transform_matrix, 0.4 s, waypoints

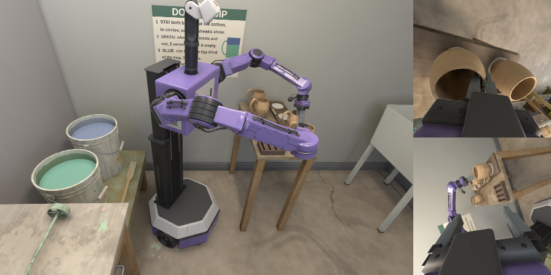R 587 -59 1091, -13 88 -45, 6 -45 -89, 94. L 576 445 900, 20 -27 -94, 56 -76 33, 14. Base. Camera 573 -911 1629, -34 73 -60, 89 45 5
right matrix: 0.990 0.057 -0.127 0.587 0.139 -0.448 0.883 -0.059 -0.007 -0.892 -0.452 1.091; gripper: 0.094
left matrix: 0.808 0.555 0.197 0.576 0.589 -0.762 -0.269 0.445 0.000 0.334 -0.943 0.900; gripper: 0.014
base: 0.000 0.000 0.000

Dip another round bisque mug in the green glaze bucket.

right matrix: 0.990 0.059 -0.127 0.587 0.140 -0.445 0.885 -0.058 -0.004 -0.894 -0.448 1.091
left matrix: 0.808 0.555 0.197 0.567 0.589 -0.761 -0.270 0.462 0.000 0.334 -0.943 0.970; gripper: 0.038
base: 0.000 0.000 0.001
